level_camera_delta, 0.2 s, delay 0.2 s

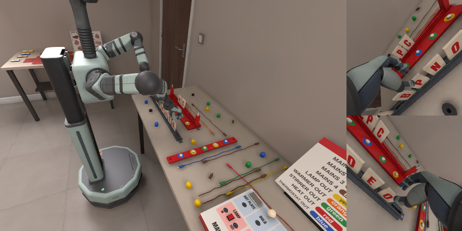R 53 610 791, 1 100 0, 92 -1 40, 26, tips 13 20 105, 20 58 105, 6 58 105, -8 34 55. L -51 613 1033, 1 100 0, -92 1 -40, 26, tips 13 -20 104, 20 -58 105, 5 -58 106, -9 -34 55. Base. Camera 714, 4 60 80, 100 -7 0

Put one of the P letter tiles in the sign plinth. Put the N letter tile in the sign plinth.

R498526500499499501484t500509500i501491500m500491500r500500500 L502527499501499500485t500493500i500510500m500510500r500500500 B500500500
